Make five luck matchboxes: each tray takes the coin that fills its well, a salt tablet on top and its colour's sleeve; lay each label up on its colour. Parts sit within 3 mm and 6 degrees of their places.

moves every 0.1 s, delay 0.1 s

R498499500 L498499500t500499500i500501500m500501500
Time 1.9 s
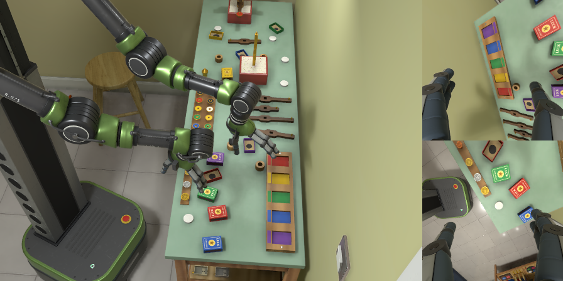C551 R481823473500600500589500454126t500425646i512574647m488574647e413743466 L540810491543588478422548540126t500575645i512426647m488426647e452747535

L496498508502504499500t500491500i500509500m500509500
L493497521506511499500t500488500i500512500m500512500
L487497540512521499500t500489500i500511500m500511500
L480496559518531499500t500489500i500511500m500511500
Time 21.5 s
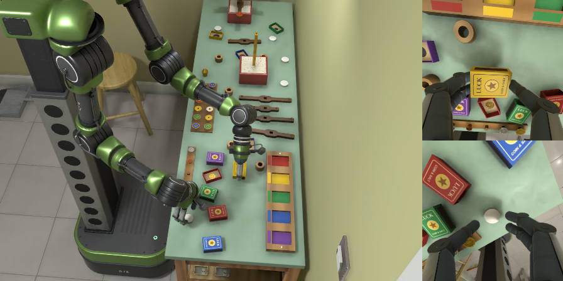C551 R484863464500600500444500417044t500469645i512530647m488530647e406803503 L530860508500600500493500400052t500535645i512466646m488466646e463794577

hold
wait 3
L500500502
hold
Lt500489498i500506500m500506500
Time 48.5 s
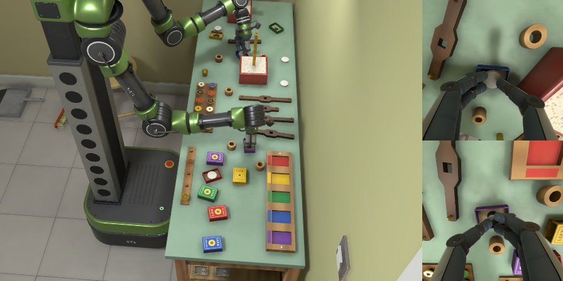C551 R542866548500600500502500400002t500491647i512511647m488508647e455816531 L540866684500600500541500409015t500515646i512483647m488483647e459816657

hold
hold
R499500499
hold
L499499500
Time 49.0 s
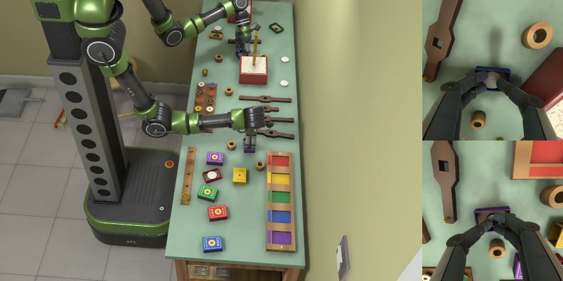C551 R541868548500600500502500400002t500491647i512511647m488508647e455816531 L540867684500600500541500409015t500515646i512483647m488483647e458816657

hold
hold
L499499500
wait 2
R499499500500501500500t500512495i500492497m500492497 L499500500500498500500t500491496i500507497m500507497
R499499500500502500500t500505497i500496498m500497498 Lt500497498i500503498m500504499
Rt500497498i500501499m500503499 Lt500503499i500499499m500500499
R499498499t500495499i500503500m500505500 L499498500t500505500i500498500m500498500
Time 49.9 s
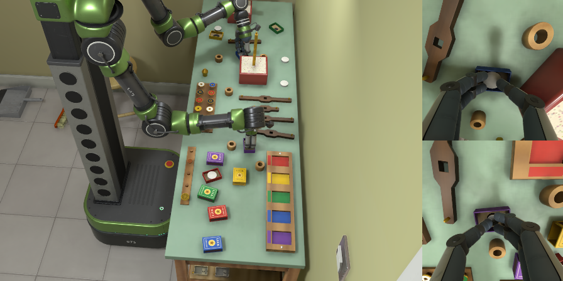C551 R541868548500600500501500400002t500491646i512511647m488508647e455816531 L540867684500600500542500409015t500515645i512483647m488483647e458816657

R499491499500499500500t500494499i500503500m500506500 L499490500t500506500i500497500
R499483499500498500500 L499483500501501499500t500504500
R500483499t500498500i500501500m500502500 L499483499t500501500i500499500
L499489499500501500500
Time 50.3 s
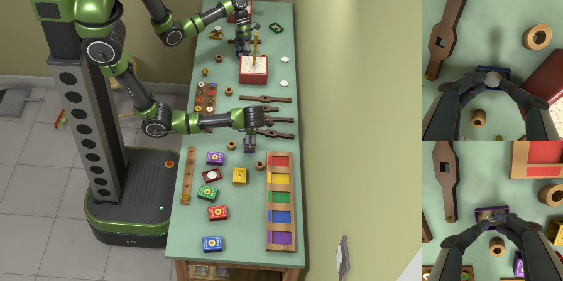C551 R541865548500600500501500400011t500485645i512514647m488514646e456816531 L540865684500600500542500409022t500521645i512481646m488481646e458816657

R499495500
Rm500499500
hold
hold
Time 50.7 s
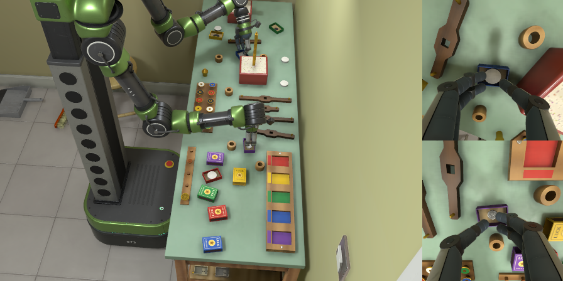C551 R542863548500600500502500400012t500485645i512514647m488513646e456815531 L540863684500600500541500409022t500520645i512481646m488481647e459816657

R490494495500500498500t500496500i500505500m500505500 L511495499500496500500t500505500i500495500m500495500
R479490490500501497500t500487500i500513500m500513500 L526490498500491500500t500511500i500489500m500489500
R462486483500503495500t500480500i500521500m500521500 L548486497500481499500
R449487477500505494500t500474500i500526500m500526500 L565485495500473499500
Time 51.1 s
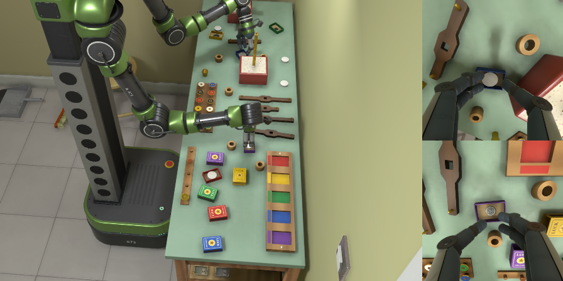C551 R537861545502600500501500400032t500474646i512524647m488523647e450817531 L547861684500600500549500413038t500528645i512473647m488473647e463815658

R438490473499506492500m500520500 L576489493500469499500
R434495471499506492500 L581495489500470499500
R434501471499506492500 L581502487501474499500
R438506473500505492500 L577507486501479499500
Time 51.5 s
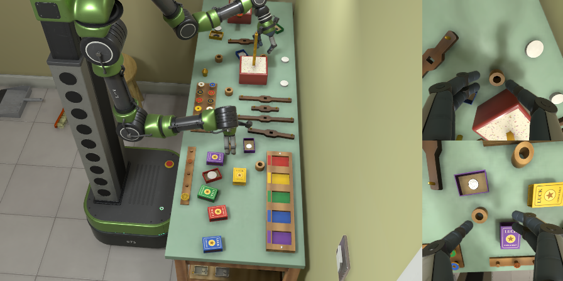C551 R518859537511599499494500400070t500456645i512543647m488542647e427821531 L571859681499600500573500432044t500531645i512470647m488470647e478807660

R449509478500504494500 L564509488501485499500
R462510484500503495500m500501500 L548509490500490499500
R477508490 L529506494500494499500
hold
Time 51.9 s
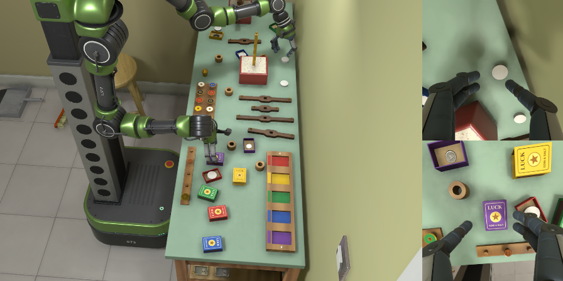C551 R504861531517598499491500400071t500455645i512543647m488543647e410820535 L588862678499600500582501443044t500531645i512470647m488470647e492797661

hold
hold
hold
hold
R499509499t500504500i500496500m500496500 L500508499t500496500i500504500m500504500
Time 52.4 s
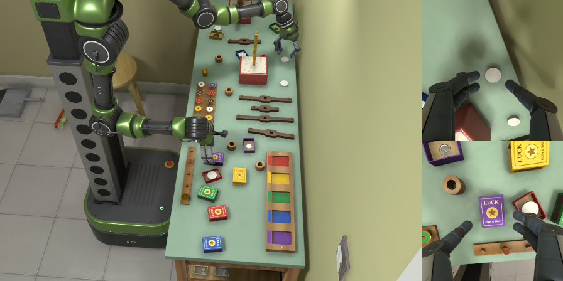C551 R503862531518598498490500400071t500455645i512543647m488543647e409820535 L590863678500600500583500444044t500531645i512470647m488470647e493796661

R499517499t500505500i500495500m500495500 L500516499i500505500m500505500
R498520499t500505500 L500518499t500496500m500505500
R499517500t500505500i500495500m500495500 L499514499t500496500i500505500m500505500
R499510500t500505500i500495500m500495500 L499508499t500496500i500505500m500505500
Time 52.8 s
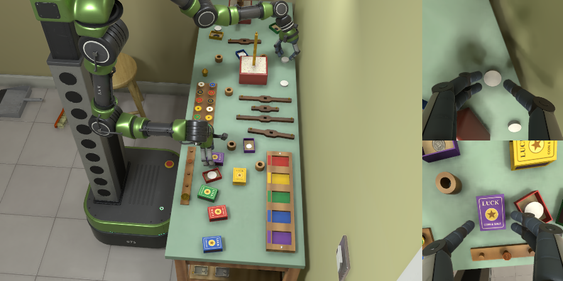C551 R503867531517598498490500400061t500460645i512538647m488539647e408820536 L590867678500600500583500444034t500527645i512475647m488475647e495795662

Rt500505500i500495500m500495500 Lt500496500i500505500m500505500
Rt500505500i500495500m500495500 Lt500496500i500505500m500505500
Rt500505500i500495500m500495500 Lt500496500i500505500m500505500
Rt500505500i500495500m500495500 Lt500496500i500505500m500505500
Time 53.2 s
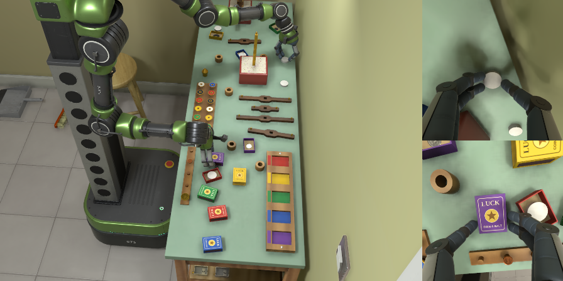C551 R503869531517598498490500400048t500467646i512532647m488532647e408820536 L590869678500600500583500444022t500521645i512481647m488482647e495795662

Rt500505500i500495500m500495500 Lt500496500i500505500m500505500
Rt500501500i500498500m500495500 Lt500496500i500505500m500505500
Rt500503499i500498499m500498499 Lt500496500i500505500m500505500
Rt500506499i500495499m500496499 Lt500496500i500505500m500505500
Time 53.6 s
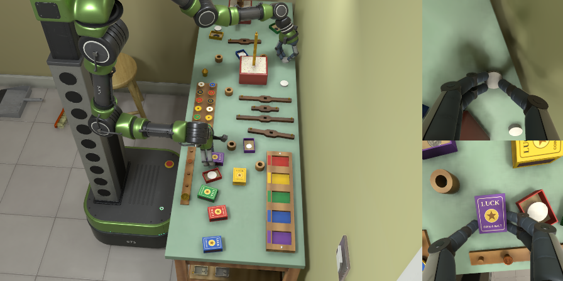C551 R503868531517598498490500400046t500468646i512531647m488530647e408820536 L590869678500600500583500444015t500518645i512486647m488486647e495795662

Rt500511497i500492498m500494498 Lt500501500i500502500m500501500
Rm500493499 Lt500497499i500503499m500504499
Rt500510498m500492499 Lt500493497i500505497m500506497
Ri500491498 Lt500490496i500507496m500508496
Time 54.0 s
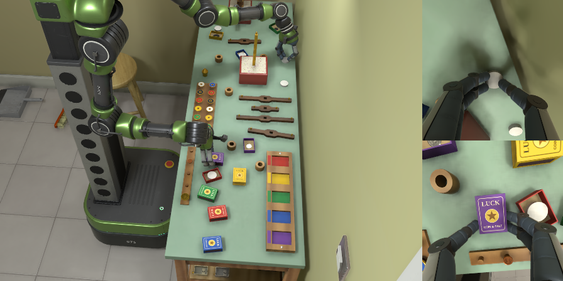C551 R503869531517598498490500400043t500470645i512530647m488530647e408820536 L590868678500600500583500444015t500518646i512487647m488486647e495795662

Li500507497
Rm500492498
hold
hold
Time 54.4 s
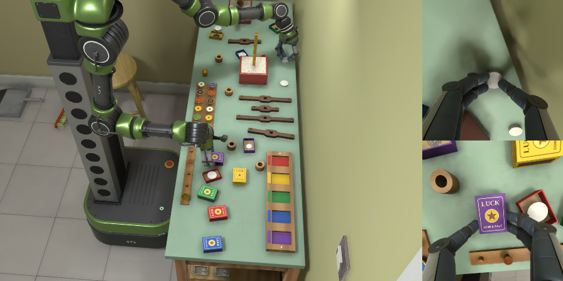C551 R503869531517598498490500400043t500470645i512530646m488530646e408820536 L590869678500600500583500444015t500518645i512486647m488486647e495795662

R499475500 L499487499
R499455500 L498475498
R499454499 L495466489500503501500
R498470499 L490465477500507503500
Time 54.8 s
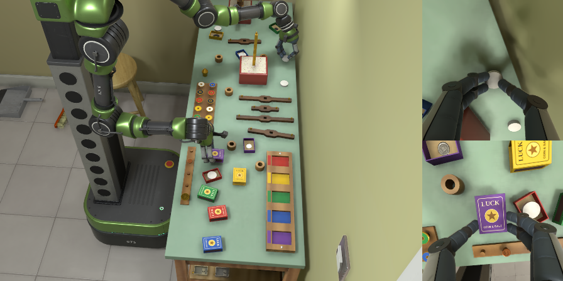C551 R503859531518598498490500400043t500469645i512530646m488530646e409820535 L590863677500600500582500443015t500518645i512486647m488486647e493796661

L483463457500513505500
L477462440499518506500
L472464427499521506500
L469469419499523505500
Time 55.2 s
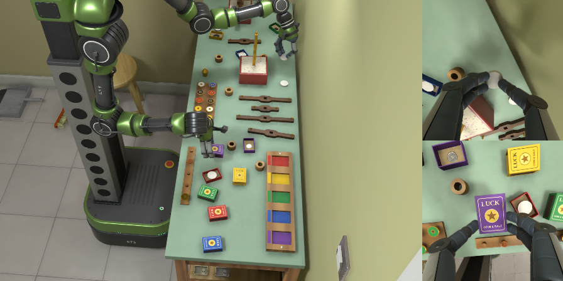C551 R503856531517598498490500400043t500469645i512530646m488530646e410820535 L583851658494600500570504429015t500518645i512486647m488486647e490801655

L468478414500524504500
L468487412500525503500
L468497411499524502500
L468504411499522501500
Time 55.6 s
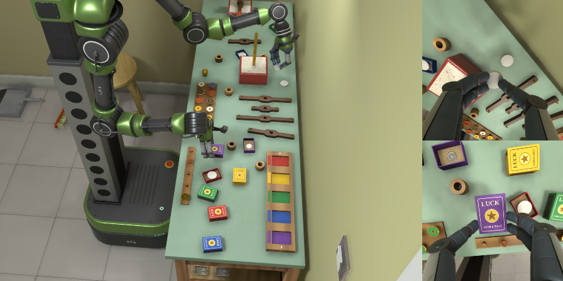C551 R503856531517598498490500400043t500469645i512530646m488530646e410820535 L574847635492600502552506415015t500518645i512486647m488486647e485805644

L468509411499520500500
L467513412499518499500
L467514412499517498500
L466515413499516498500
